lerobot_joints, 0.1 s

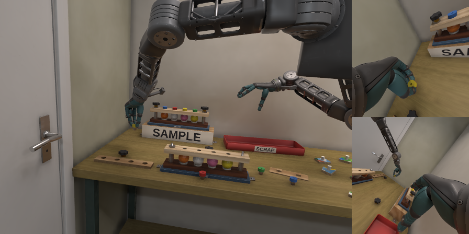R joints -29 3 30 139 72 -73 -54, 355 -261 1097, 38 32 -87, 67 55 50, 96, tips 15 -12 123, 21 106 124, 4 106 125, -13 107 122. L joints 85 29 -120 69 64 -30 53, 688 182 984, -1 1 -100, -98 20 1, 16, tips 16 -31 124, 24 -62 125, 6 -62 125, -11 -43 56. Torso joints 527. Base. Camera -126 874 1263, 63 -75 -22, -76 -65 6
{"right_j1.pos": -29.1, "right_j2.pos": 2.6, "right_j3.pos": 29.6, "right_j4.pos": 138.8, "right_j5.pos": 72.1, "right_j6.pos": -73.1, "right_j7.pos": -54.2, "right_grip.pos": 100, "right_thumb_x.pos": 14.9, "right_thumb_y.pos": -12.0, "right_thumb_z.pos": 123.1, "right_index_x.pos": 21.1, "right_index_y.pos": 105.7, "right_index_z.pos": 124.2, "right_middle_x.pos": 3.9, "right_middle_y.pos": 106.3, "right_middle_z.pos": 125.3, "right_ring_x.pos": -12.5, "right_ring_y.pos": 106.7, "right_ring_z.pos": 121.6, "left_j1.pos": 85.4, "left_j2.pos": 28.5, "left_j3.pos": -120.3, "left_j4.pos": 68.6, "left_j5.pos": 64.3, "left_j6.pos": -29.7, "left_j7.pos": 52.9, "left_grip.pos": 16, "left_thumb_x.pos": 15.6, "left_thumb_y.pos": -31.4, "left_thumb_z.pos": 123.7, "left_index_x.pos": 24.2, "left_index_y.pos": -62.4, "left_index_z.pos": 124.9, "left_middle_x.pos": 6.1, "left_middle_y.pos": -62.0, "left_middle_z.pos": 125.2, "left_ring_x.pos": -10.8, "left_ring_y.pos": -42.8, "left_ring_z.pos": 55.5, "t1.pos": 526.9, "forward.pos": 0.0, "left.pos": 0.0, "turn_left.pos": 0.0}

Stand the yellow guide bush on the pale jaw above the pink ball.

{"right_j1.pos": -29.0, "right_j2.pos": 2.6, "right_j3.pos": 29.7, "right_j4.pos": 138.9, "right_j5.pos": 72.0, "right_j6.pos": -73.2, "right_j7.pos": -54.0, "right_grip.pos": 100, "right_thumb_x.pos": 14.9, "right_thumb_y.pos": -12.0, "right_thumb_z.pos": 123.1, "right_index_x.pos": 21.1, "right_index_y.pos": 105.6, "right_index_z.pos": 124.3, "right_middle_x.pos": 3.9, "right_middle_y.pos": 106.3, "right_middle_z.pos": 125.3, "right_ring_x.pos": -12.6, "right_ring_y.pos": 106.7, "right_ring_z.pos": 121.6, "left_j1.pos": 88.1, "left_j2.pos": 29.4, "left_j3.pos": -120.5, "left_j4.pos": 78.6, "left_j5.pos": 58.7, "left_j6.pos": -32.0, "left_j7.pos": 58.3, "left_grip.pos": 1, "left_thumb_x.pos": 16.5, "left_thumb_y.pos": -51.4, "left_thumb_z.pos": 116.6, "left_index_x.pos": 22.2, "left_index_y.pos": -52.3, "left_index_z.pos": 121.5, "left_middle_x.pos": 5.8, "left_middle_y.pos": -51.1, "left_middle_z.pos": 120.1, "left_ring_x.pos": -10.8, "left_ring_y.pos": -42.8, "left_ring_z.pos": 55.5, "t1.pos": 525.7, "forward.pos": -0.1, "left.pos": -0.1, "turn_left.pos": 0.0}
